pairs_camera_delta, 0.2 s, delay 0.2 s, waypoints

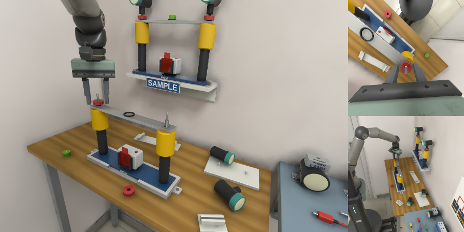R -237 -50 551, -7 92 39, -95 6 -31, 40. Base. Camera 394, 7 -92 -38

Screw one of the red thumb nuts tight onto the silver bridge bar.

position x=+0 y=+0 z=+1 rotation rx=+1.7 ry=-23.9 rz=-10.0 | base forward=+0 left=+0 turn_left=+0.0
